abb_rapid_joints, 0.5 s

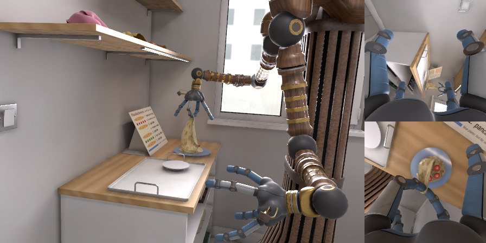R joints 89 64 -95 113 70 -91 132, 531 -476 242, 4 12 -99, -30 -95 -13, 0, tips 0 -11 165, 127 0 172, 0 8 166, -136 0 166. L joints 25 -14 64 96 88 -107 131, 239 560 144, 92 -31 -25, 39 62 68, 195, tips 0 110 179, 110 0 179, 0 -110 179, -110 0 179. Torso joints 518. Base. Camera 213 1417 512, 20 -97 -16, -98 -21 5
T_ROB_R: MoveAbsJ [89.2,64.5,-94.8,113.3,70.2,-91.0,131.6], vmax, fine, tool0;
T_ROB_R: g_MoveTo 0.0;
T_ROB_R: Set_thumb [0.0,-10.7,165.1];
T_ROB_R: Set_index [126.7,0.0,171.6];
T_ROB_R: Set_middle [-0.2,8.2,165.7];
T_ROB_R: Set_ring [-135.6,0.2,166.4];
T_ROB_L: MoveAbsJ [25.4,-14.4,64.0,96.0,87.6,-106.5,130.8], vmax, fine, tool0;
T_ROB_L: g_MoveTo 195.4;
T_ROB_L: Set_thumb [0.0,109.7,178.9];
T_ROB_L: Set_index [109.7,0.0,178.9];
T_ROB_L: Set_middle [-0.4,-110.0,178.8];
T_ROB_L: Set_ring [-109.8,0.0,178.8];
Set_torso [518.2];
Set_base [0.0,0.0,0.0];

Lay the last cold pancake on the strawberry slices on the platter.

T_ROB_R: MoveAbsJ [92.1,62.0,-97.8,108.9,67.6,-87.6,125.5], vmax, fine, tool0;
T_ROB_R: Set_thumb [0.0,-5.1,160.7];
T_ROB_R: Set_index [127.2,0.0,171.3];
T_ROB_R: Set_middle [-0.2,0.2,160.3];
T_ROB_R: Set_ring [-135.3,0.1,166.6];
T_ROB_L: Set_middle [0.0,-109.8,178.8];
Set_base [0.1,0.0,0.0];
